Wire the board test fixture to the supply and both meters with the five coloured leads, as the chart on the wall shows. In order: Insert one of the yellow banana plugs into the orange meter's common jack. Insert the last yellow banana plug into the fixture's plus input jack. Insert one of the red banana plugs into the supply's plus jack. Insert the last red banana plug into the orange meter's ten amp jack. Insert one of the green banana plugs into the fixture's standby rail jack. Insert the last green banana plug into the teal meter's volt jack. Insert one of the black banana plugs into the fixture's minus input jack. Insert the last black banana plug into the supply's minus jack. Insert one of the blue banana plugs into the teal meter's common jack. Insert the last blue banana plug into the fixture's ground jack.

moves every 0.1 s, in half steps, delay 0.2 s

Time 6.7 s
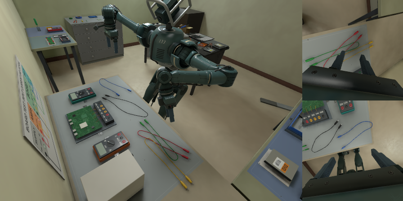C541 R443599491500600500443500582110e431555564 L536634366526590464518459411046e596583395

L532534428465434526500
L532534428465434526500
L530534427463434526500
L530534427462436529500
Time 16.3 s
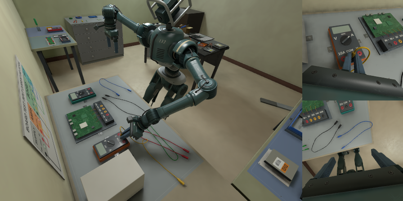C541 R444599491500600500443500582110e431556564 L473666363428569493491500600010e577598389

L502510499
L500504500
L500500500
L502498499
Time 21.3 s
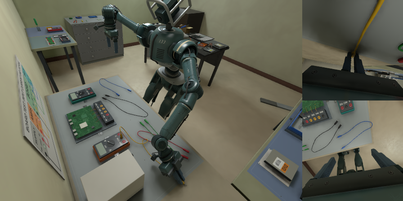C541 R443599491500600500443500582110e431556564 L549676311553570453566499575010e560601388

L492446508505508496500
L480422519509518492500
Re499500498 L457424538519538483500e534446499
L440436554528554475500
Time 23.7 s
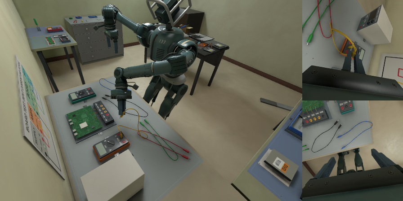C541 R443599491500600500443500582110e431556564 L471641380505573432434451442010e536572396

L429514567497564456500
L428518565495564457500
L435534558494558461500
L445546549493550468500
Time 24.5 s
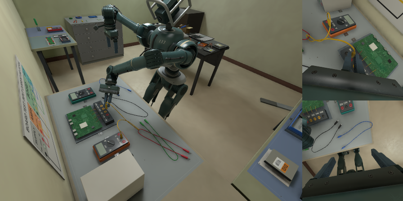C541 R443599491500600500443500582110e431556564 L445655404489571430401500516010e509577414

L500512500
L500506500
hold
hold
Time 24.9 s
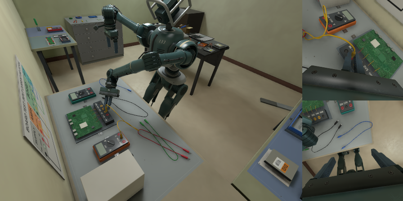C541 R443599491500600500443500582110e431556564 L444658404488571430401500517010e508579414

hold
L501510502
L501518502
L501518502
L500512500
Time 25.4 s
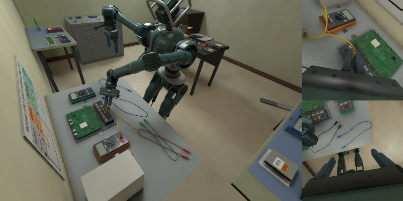C541 R443599491500600500443500582110e431556564 L445659405488571431401500517010e507580414

L500510496
L500510494
L500512496
L500512500e504516494
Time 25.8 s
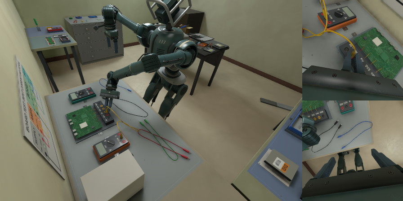C541 R443599491500600500443500582110e431556564 L445663404488571431401500517010e507582414

L500516500e502522495
L500524500500500500500e504526494
L500526500
L500528500
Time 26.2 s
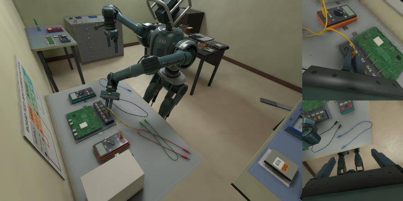C541 R443599491500600500443500582110e431556564 L445665404488570430401500517010e507586414

L500524500
hold
hold
L502516499
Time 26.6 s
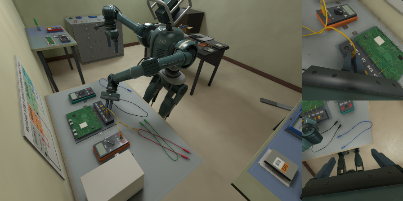C541 R444599491500600500443500582110e431556564 L444666404488569429401500516010e507587414

L502510499
L500504500
L500498500
hold
hold
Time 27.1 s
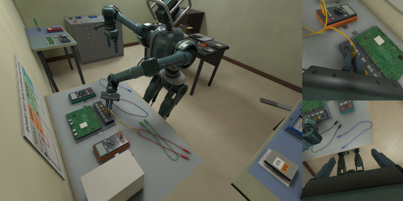C541 R443599491500600500443500582110e431556564 L444666404488570430401500517010e507587413

hold
L500500500500500500510
L500502500500500500508
hold
L501500502
L500490506
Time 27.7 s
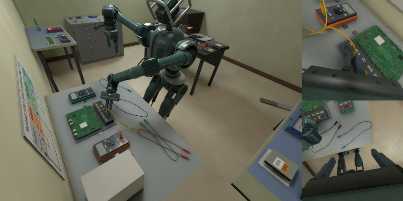C541 R443599491500600500443500582110e431556564 L444666404488571430401500517010e507587413

L504472514501498502500
L517450521501490508500
L535438520504476516500
L553450497506458526500
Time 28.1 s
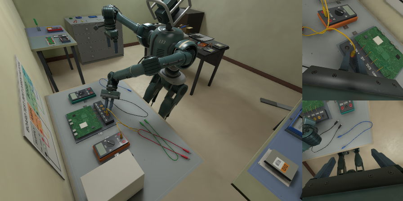C541 R443599491500600500443500582110e431556564 L446660407488571430401497514018e508583413

L568470471509442535528
L575484455508434540500
L575490451506432541500
L574494454505432542500
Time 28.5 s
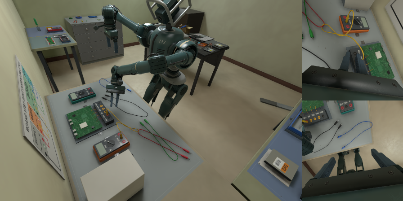C541 R443599491500600500443500582110e431556564 L460652402498573432407474474028e518579404

L576496453504432540500
L576498453500432537500
L574500454498432536500
L574500454496432536500
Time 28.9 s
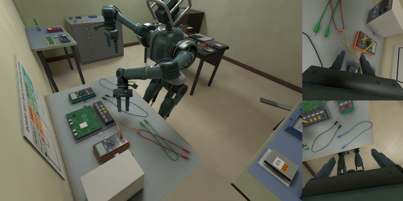C541 R443599491500600500443500582110e431556564 L474651393508576435438453437046e529580397

L574500454493432535500
L574500454491430534500e564504482
L574502454489430535500
L574504454486430534500
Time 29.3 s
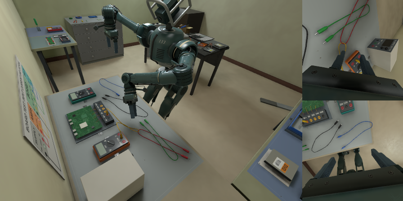C541 R443599491500600500443500582110e431556564 L492651382521578441498440420046e547583390

L574506454485430530500
L574506454482430529500
L574506454480430530500
L574506454479430528500
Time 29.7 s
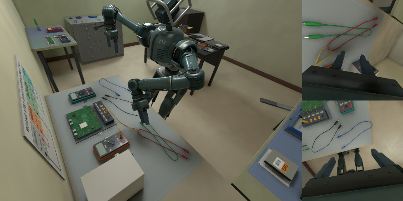C541 R443599491500600500443500582110e431556564 L509652371533578446552438442046e561586388

L573508456477432527500
L573510456474432526500
L574510454472432525500e541508504
L574512454470432521500e535504505
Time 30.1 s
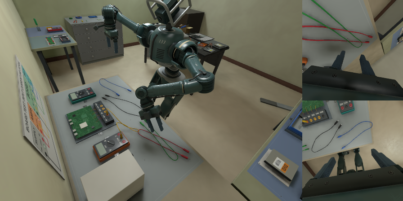C541 R443599491500600500443500582110e431556564 L525654361543577452584447489046e573589388

L573514456470432521500
L573516456467432520500
L572516454465432519500
L572518454462434518500
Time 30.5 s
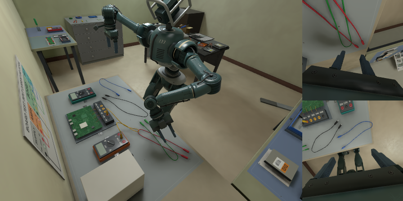C541 R443599491500600500443500582110e431556564 L541657351553574460582465545046e581591389

L571522457463436516500
L562538463466444512500
L550550468472456510500
L527546482483474507500
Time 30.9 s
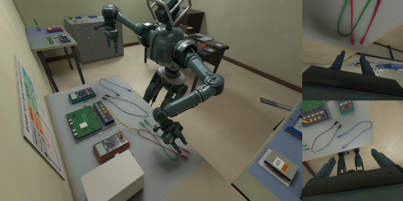C541 R443599491500600500443500582110e431556564 L555661343561572467557489581046e584593390

L510534493493490503500
L500520500
L498510501
hold
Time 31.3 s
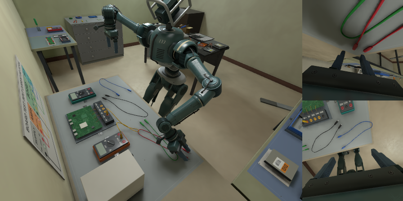C541 R443599491500600500443500582110e431556564 L560670339564571469543500590046e582596390

hold
hold
L497508503502502499475
L494516507502504499500
L495522504500504500500
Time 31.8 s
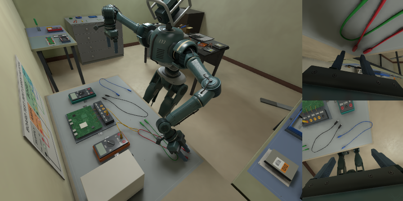C541 R443599491500600500443500582110e431556564 L560671340564571469544500590043e582597390

L498522501
L500516500
L498510501
L498506501500500500479e496494500
